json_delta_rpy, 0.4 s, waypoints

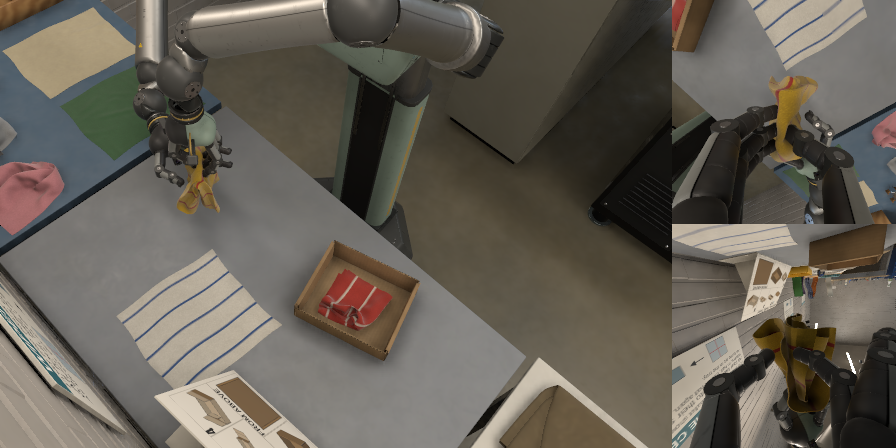R 508 -124 191, 37 93 1, -93 37 0, 20, tips 0 -20 145, 23 99 132, 0 18 146, -23 102 130. L 506 -75 287, 0 0 -100, 70 -71 0, 0, tips 0 8 143, 23 -13 147, 0 -9 148, -23 -13 147. Base. Camera 903 499 1202, -44 -26 -86, -62 78 8

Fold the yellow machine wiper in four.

{"right": {"position": {"x": 7.8, "y": 7.5, "z": 0.1}, "thumb": {"thumb_x": 0.0, "thumb_y": -0.2, "thumb_z": 0.0}, "index": {"index_x": 0.0, "index_y": 3.8, "index_z": -3.7}, "middle": {"middle_x": 0.0, "middle_y": 0.1, "middle_z": 0.0}, "ring": {"ring_x": 0.0, "ring_y": 1.4, "ring_z": -0.9}}, "left": {"position": {"x": 0.2, "y": 0.0, "z": 0.0}, "rotation": {"roll": 0.0, "pitch": -0.1, "yaw": 0.1}, "thumb": {"thumb_x": 0.0, "thumb_y": -9.6, "thumb_z": -4.8}, "index": {"index_x": 0.0, "index_y": -0.3, "index_z": 0.2}, "middle": {"middle_x": 0.0, "middle_y": 14.2, "middle_z": -6.0}, "ring": {"ring_x": 0.0, "ring_y": 0.8, "ring_z": -0.1}}}
